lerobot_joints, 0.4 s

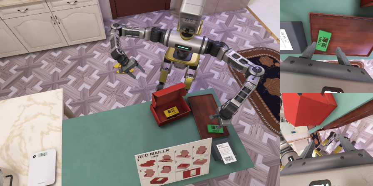R joints 109 79 -99 110 -44 75 8, 378 -238 997, 0 71 -71, 34 -66 -66, 79. L joints 104 55 -108 81 -81 85 -46, 500 352 888, -1 -1 -100, -94 -34 1, 65. Torso joints 329. Base. Camera 1049 57 1960, -47 -21 -86, -35 93 -3
{"right_j1.pos": 109.1, "right_j2.pos": 79.5, "right_j3.pos": -99.3, "right_j4.pos": 109.5, "right_j5.pos": -44.4, "right_j6.pos": 75.0, "right_j7.pos": 7.5, "right_grip.pos": 72, "left_j1.pos": 103.7, "left_j2.pos": 54.8, "left_j3.pos": -108.0, "left_j4.pos": 81.0, "left_j5.pos": -80.6, "left_j6.pos": 85.0, "left_j7.pos": -45.6, "left_grip.pos": 59, "t1.pos": 328.9, "forward.pos": 0.0, "left.pos": 0.0, "turn_left.pos": 0.0}

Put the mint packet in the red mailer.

{"right_j1.pos": 109.1, "right_j2.pos": 79.4, "right_j3.pos": -99.3, "right_j4.pos": 109.5, "right_j5.pos": -44.4, "right_j6.pos": 75.0, "right_j7.pos": 7.5, "right_grip.pos": 72, "left_j1.pos": 99.0, "left_j2.pos": 55.4, "left_j3.pos": -108.7, "left_j4.pos": 78.7, "left_j5.pos": -82.3, "left_j6.pos": 80.1, "left_j7.pos": -50.7, "left_grip.pos": 59, "t1.pos": 328.9, "forward.pos": 0.0, "left.pos": 0.0, "turn_left.pos": 0.0}
